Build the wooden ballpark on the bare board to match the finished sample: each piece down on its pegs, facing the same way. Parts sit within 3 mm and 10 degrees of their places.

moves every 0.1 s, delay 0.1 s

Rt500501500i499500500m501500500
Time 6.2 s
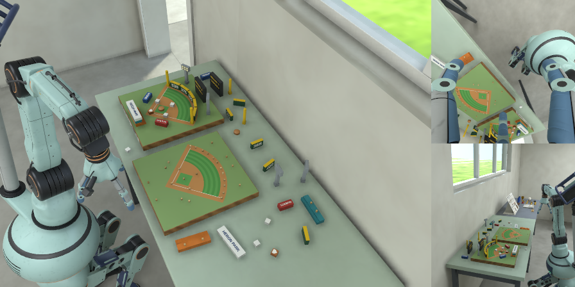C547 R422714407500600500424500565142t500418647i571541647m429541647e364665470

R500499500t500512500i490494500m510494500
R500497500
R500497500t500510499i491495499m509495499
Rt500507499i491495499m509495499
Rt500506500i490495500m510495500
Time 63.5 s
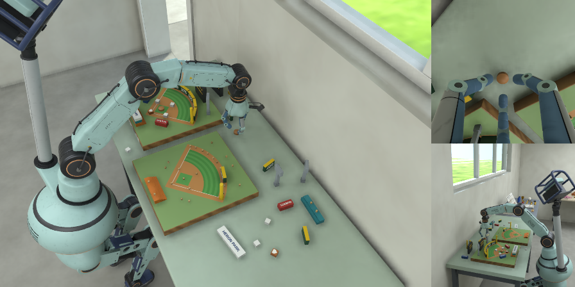C547 R516777528500600500435500424041t500472647i524514646m475514646e436693501

R500516500t500504499i496497499m504497499
R500510500500499499500t500503500i498498500m503498500
Rt500503499i497498499m503498499
R500501500t500499500i501501500m499501500
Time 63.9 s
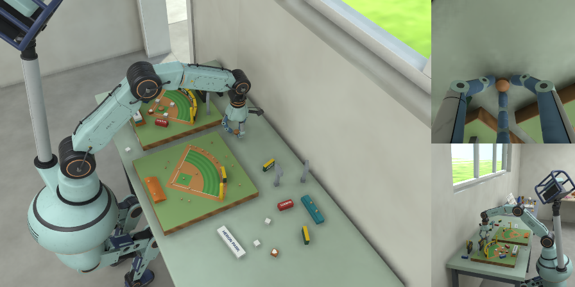C547 R516780528501600500436501423033t500476646i521512646m479512646e437694501

Rt500503499i496498499m504498499
Rt500503499i495498499m505498499
hold
Rt500502499i497498499m503498499
Rt500502500
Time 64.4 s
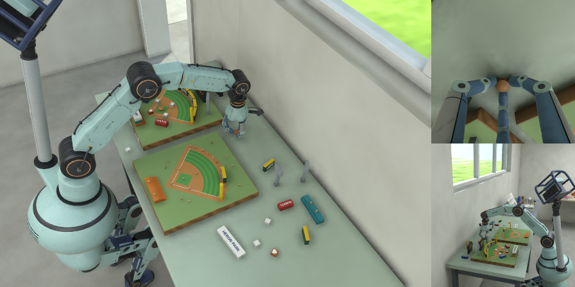C547 R516780528501600500436501423025t500478645i517510645m483510645e437694501

hold
hold
Rt500502500i498499500m502499500
R500498500
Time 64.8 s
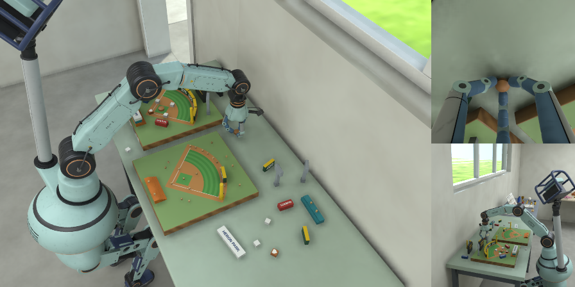C547 R516780528501600500436501423024t500479645i516510645m483510645e437694501

R500494500t500503499
R500484500i497498499m503498499
R499472498t500503499
R494469492
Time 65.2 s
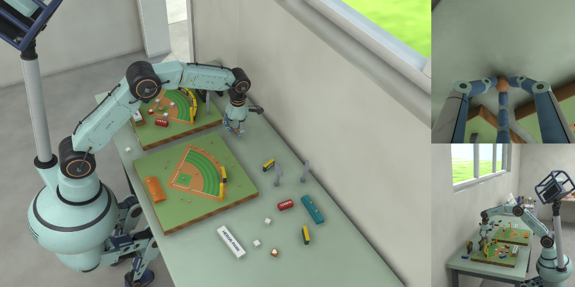C547 R516775528501600500436501423023t500480646i516510645m484510645e435692501

R487475483m503498499
R478483472500499501500
R469492461500498501500
R464498454499497500500
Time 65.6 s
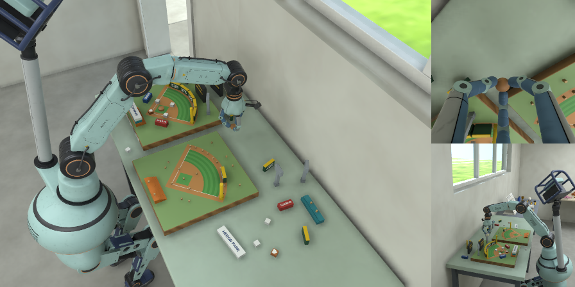C547 R509766519501600500437501423023t500480646i516510645m484510645e426682495

R461499450499497500500
R460499450500497500500
R460500450
R461500449499498501500
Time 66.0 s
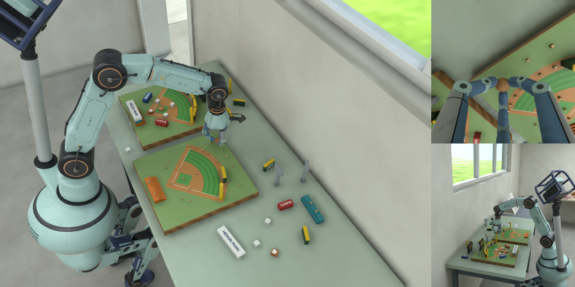C547 R493766498502600500440501420023t500480646i516510645m484510645e409671488

R461500450499497501500
R461500450499497501500
R462499451499497501500
R468499458
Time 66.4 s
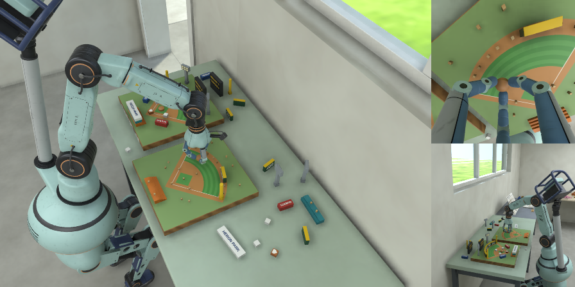C547 R476766476501600500443501418023t500480646i516510645m484510645e396666485

R474500466499498501500
R483500478
R492500489
R498502496
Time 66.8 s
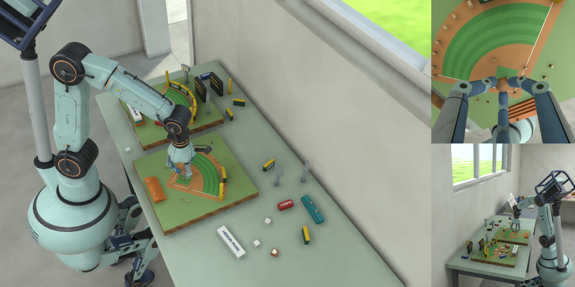C547 R466766464501600500445501417023t500480646i516510645m484510645e390664485

R500506499
R500508500
R500507500
R500506500
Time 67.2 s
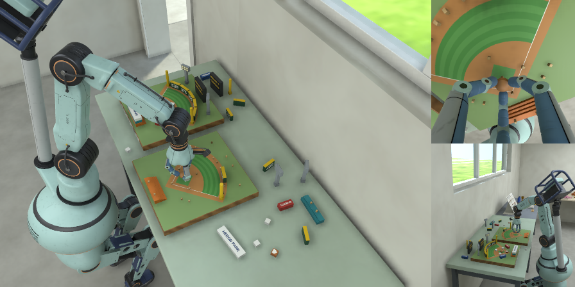C547 R465768463501600499445500417023t500480646i516510645m484510645e392665484

hold
hold
hold
R501502500i497499499m504499498
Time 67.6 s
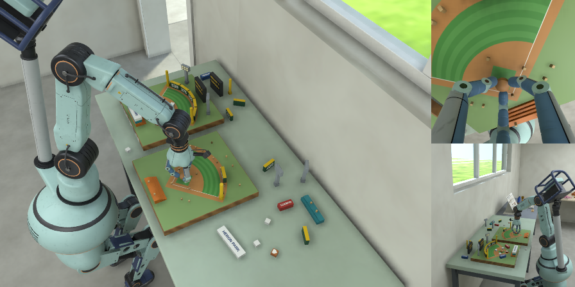C547 R465769463501600499445500417023t500480646i516510645m484510645e392665484

R501504500501500500500
R501505501
R500505500501500501500
R500504500
